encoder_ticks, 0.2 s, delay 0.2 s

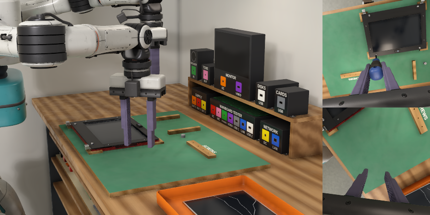R joints 101 71 -103 116 -88 86 -11, 394 -332 99, 0 0 -100, 82 -57 0, 50. L joints 104 -10 -96 53 -74 92 -114, 500 -86 188, 0 0 -100, -7 100 0, 31. Torso joints 333. Base. Camera 112 -1463 489, 28 93 -25, 96 -29 -2
3198,2857,877,3372,1046,3029,1928,50,3234,1940,960,2653,1206,3096,756,31,333,0,0,2048

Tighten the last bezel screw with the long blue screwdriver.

3198,2857,877,3371,1046,3029,1927,50,3219,1936,979,2645,1182,3106,425,0,333,0,0,2048
